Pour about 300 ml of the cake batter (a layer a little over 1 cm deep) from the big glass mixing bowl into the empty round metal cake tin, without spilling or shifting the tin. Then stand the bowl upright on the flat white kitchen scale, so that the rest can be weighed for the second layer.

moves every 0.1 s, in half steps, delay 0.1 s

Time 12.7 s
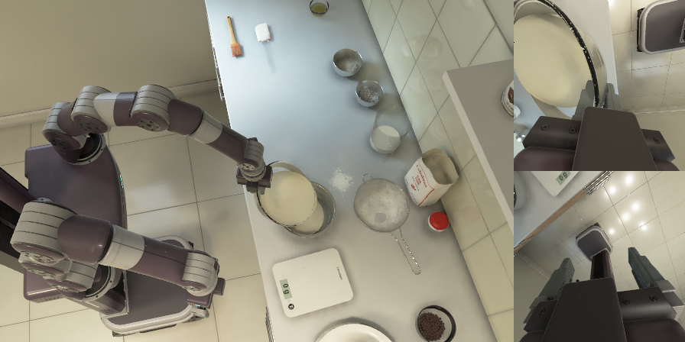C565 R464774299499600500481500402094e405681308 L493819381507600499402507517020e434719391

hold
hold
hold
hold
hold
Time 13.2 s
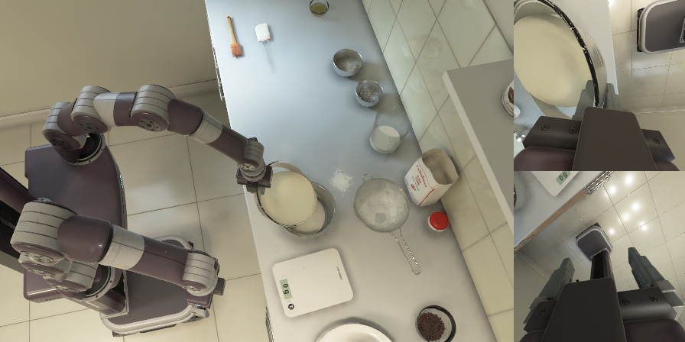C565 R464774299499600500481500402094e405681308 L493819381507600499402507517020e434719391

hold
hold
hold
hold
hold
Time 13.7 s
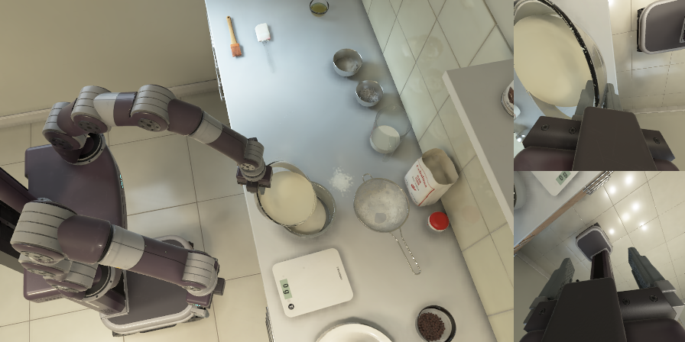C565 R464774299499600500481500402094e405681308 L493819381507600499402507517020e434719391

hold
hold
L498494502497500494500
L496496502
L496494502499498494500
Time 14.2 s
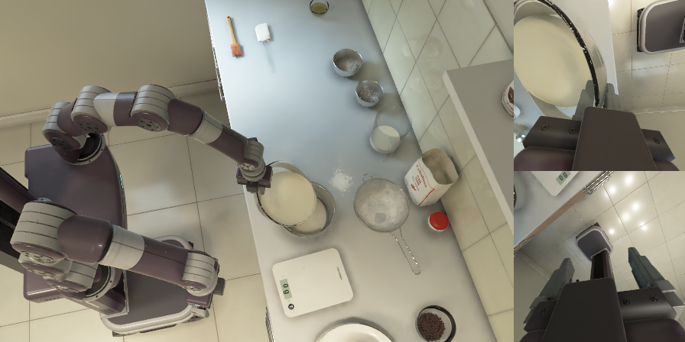C565 R464774299499600500481500402094e405681308 L493820381507600499402507517020e434719392

hold
L500490500499500494500
hold
hold
hold
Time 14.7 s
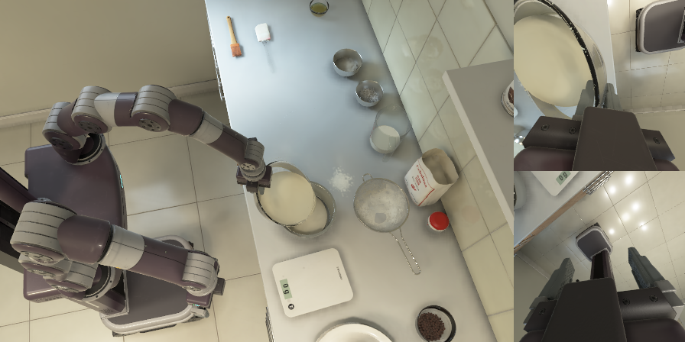C565 R464774299499600500481500402094e405681308 L492820382506600499402506517020e435720392

L498490500
hold
hold
hold
hold
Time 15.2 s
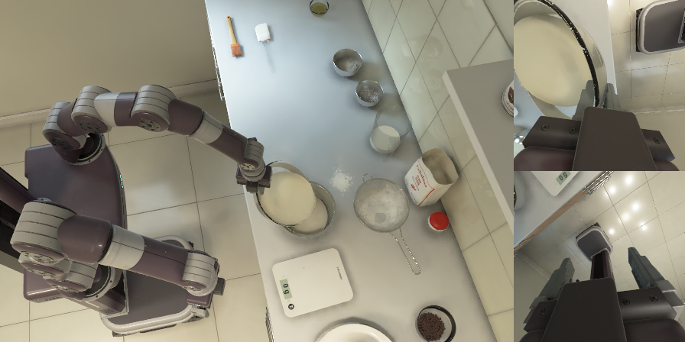C565 R464774299499600500481500402094e405681308 L492820382506600499402506517020e435720392

hold
hold
hold
L500494500497500492500
L502496500497500488500
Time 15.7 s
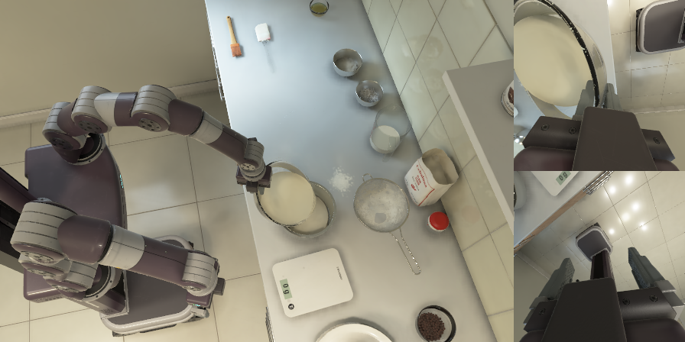C565 R464774299499600500481500402094e405681308 L492820382506600499402506517020e435720392

L502500502498500484500
L504502501498500480500
L504506500495500476500
L508506499495500474500
L508506499497500474500
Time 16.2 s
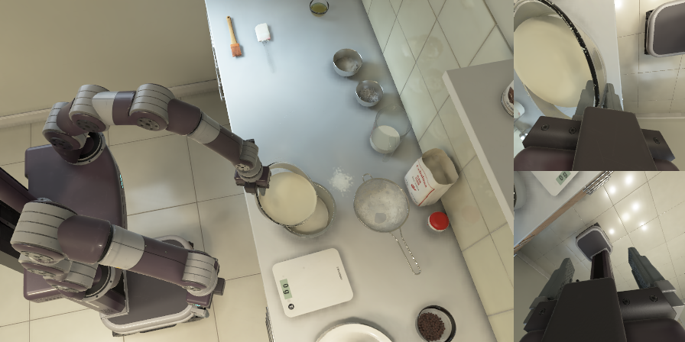C565 R464774299499600500481500402094e405681308 L494823381516599497403516517020e434719392

L510508499497500474500
L510508499495500476500
L508506499495500478500
L506498499496500482500
L502494500498500486500
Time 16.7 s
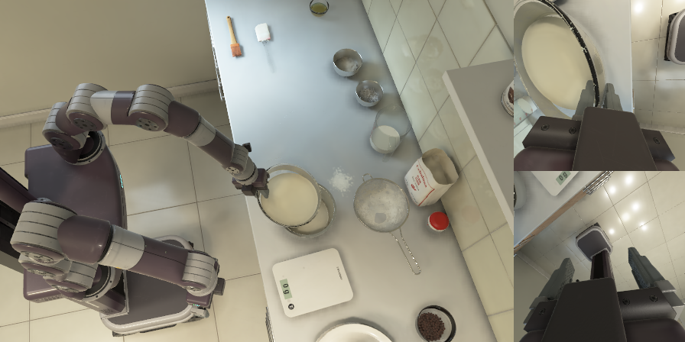C565 R464774299499600500481500402094e405681308 L497827381532595494407532516020e433720392

hold
hold
hold
hold
hold
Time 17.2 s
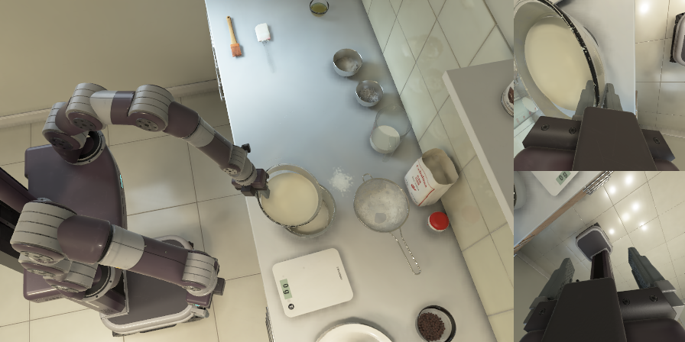C565 R464774299499600500481500402094e405681308 L497828381535594494408535516020e433720392

hold
L498492500499500494500
hold
hold
L500490500
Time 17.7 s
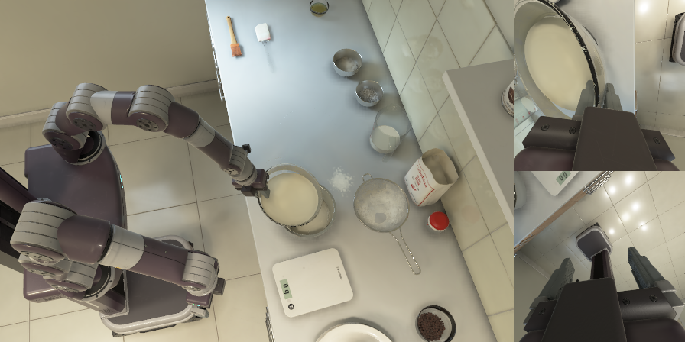C565 R464774299499600500481500402094e405681308 L497828381534594494407535516020e433720392

hold
hold
hold
hold
hold
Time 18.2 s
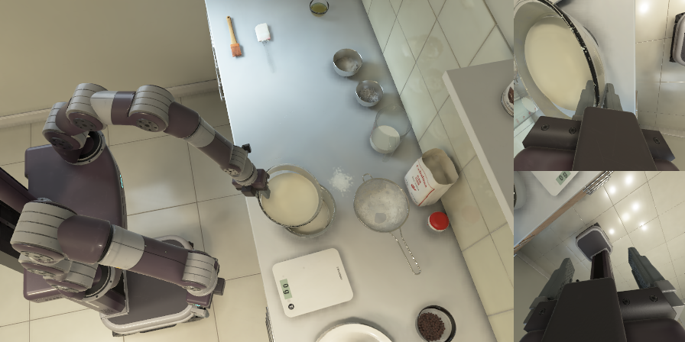C565 R464774299499600500481500402094e405681308 L497828381534594494408535516020e433720392

hold
hold
hold
hold
hold
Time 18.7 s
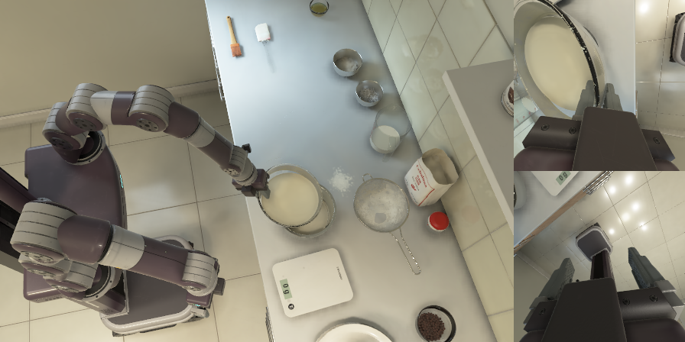C565 R464774299499600500481500402094e405681308 L497828381534594494408535516020e433720392

hold
L498488500
hold
hold
hold
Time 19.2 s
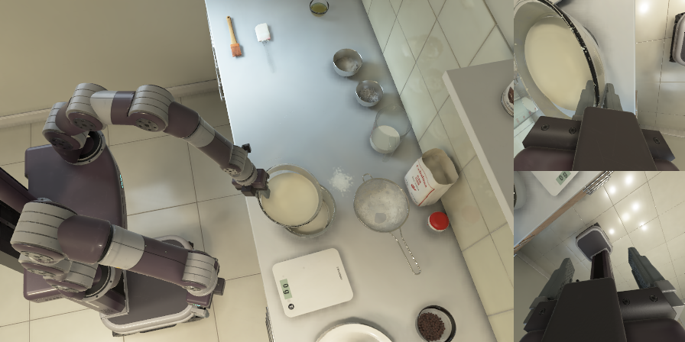C565 R464774299499600500481500402094e405681308 L497828381534594494408535516020e433720392

hold
hold
hold
hold
hold
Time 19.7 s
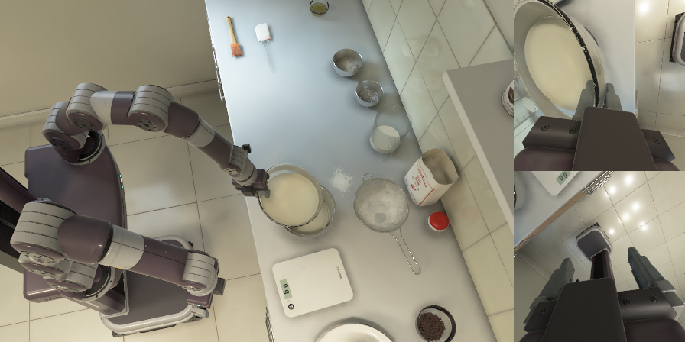C565 R464774299499600500481500402094e405681308 L497828381534594494408535516020e433720392

hold
hold
hold
hold
hold
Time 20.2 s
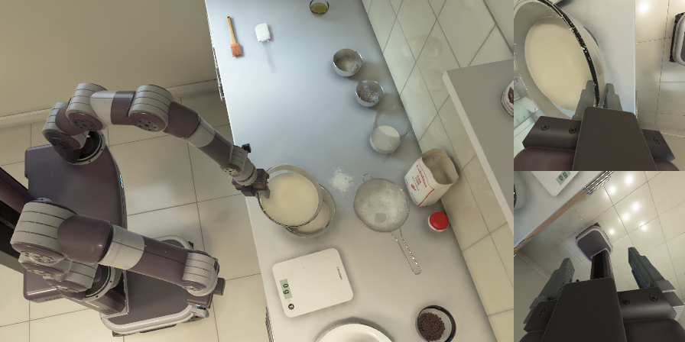C565 R464774299499600500481500402094e405681308 L497828381534594494408535516020e433720392

hold
hold
hold
hold
hold
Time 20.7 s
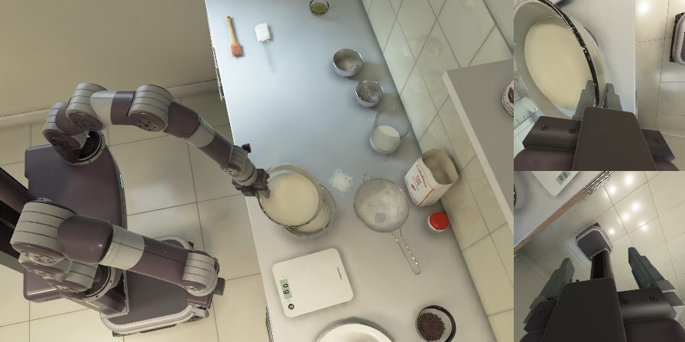C565 R464774299499600500481500402094e405681308 L497828381534594494408535516020e433720392

hold
hold
hold
hold
hold
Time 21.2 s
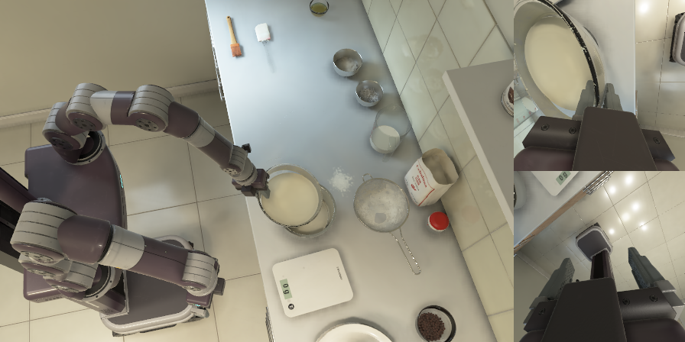C565 R464774299499600500481500402094e405681308 L497828381534594494408535516020e433720392

hold
hold
hold
hold
hold
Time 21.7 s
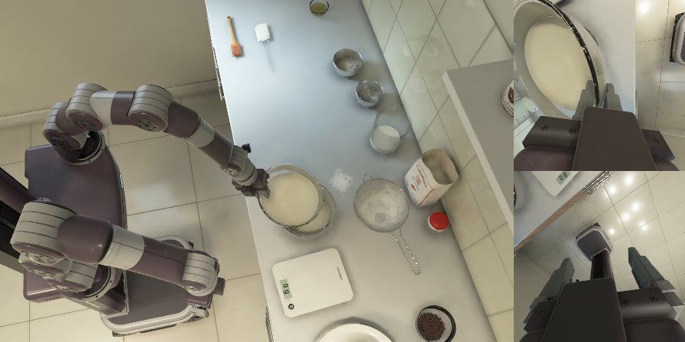C565 R464774299499600500481500402094e405681308 L497828381534594494408535516020e433720392

hold
hold
L505492489499502492500
L511492476499506492500
L517492460497508490500
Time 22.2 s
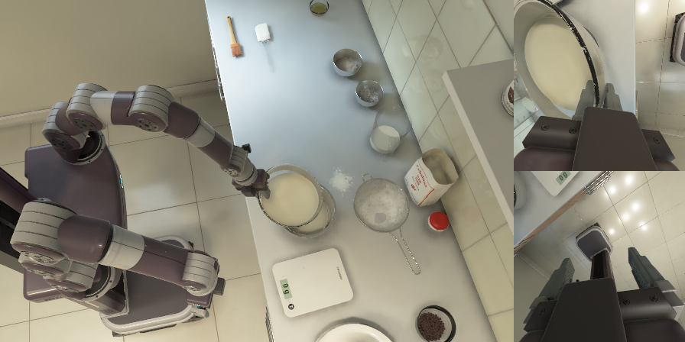C565 R464774299499600500481500402094e405681308 L498828380534594494408535516020e433720391

L524492449496510486500
L532492434498512484500
L537492421496514484500
L541494410494514483500
L543496406494514481500
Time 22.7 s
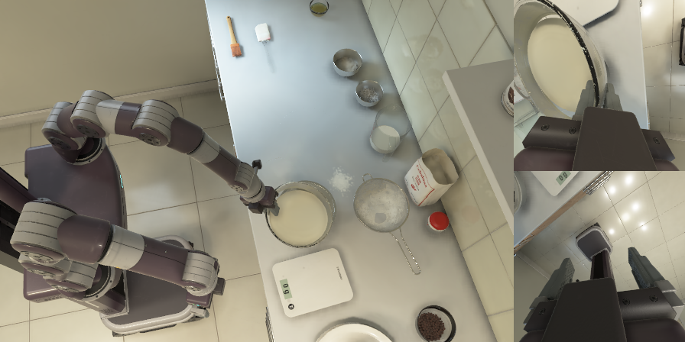C565 R464774299499600500481500402094e405681308 L505828365538592489412539525020e435726384

L543496404493514479500
L543496406493514479500
L543500408494512481500
L542506412492512481500
L530528434492508483500
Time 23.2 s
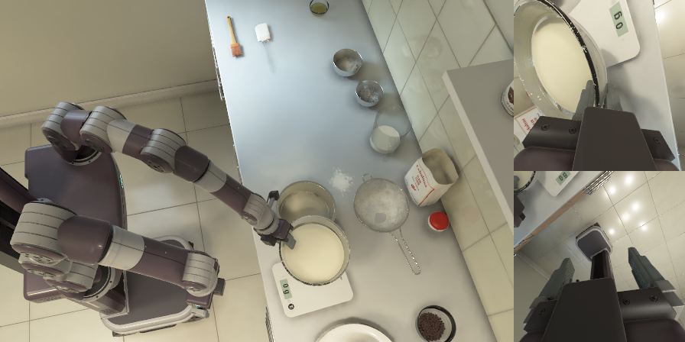C565 R464774299499600500481500402094e405681308 L517831340545587482420549534020e438740373

L517546462494504487500
L506552485
L503540494495502493500
L502532498
L502524500
